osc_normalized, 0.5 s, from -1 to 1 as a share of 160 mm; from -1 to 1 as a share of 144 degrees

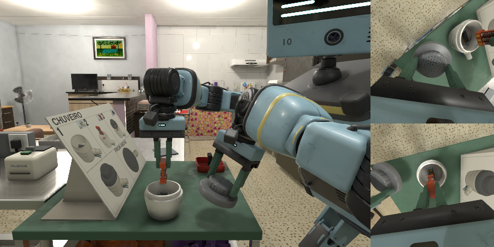R 590 0 139, 0 -2 -100, 99 -17 0, 15. L 448 61 100, 33 -11 -94, 47 -84 27, 67. Base. Camera 636 539 341, -19 -97 -18, -98 19 0

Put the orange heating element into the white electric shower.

[0.001, 0.030, -0.044, 0.000, -0.001, -0.003, 0.99, 0.000, 0.000, 0.000, 0.000, 0.000, 0.000, -0.04, 0.000, 0.000, 0.000]
